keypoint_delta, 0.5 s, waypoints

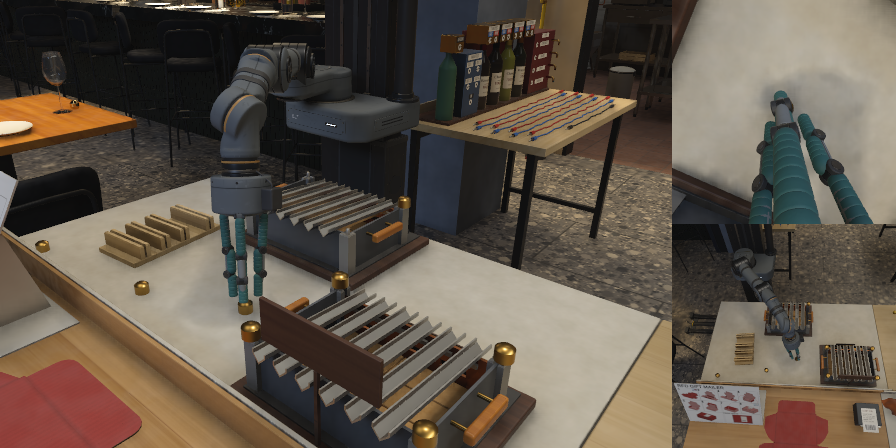R -156 507 839, 1 97 -26, -84 -13 -53, 34. Base. Camera 544, 0 41 91, 100 0 0

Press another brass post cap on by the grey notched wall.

R501520495500500498500499498 B500500500
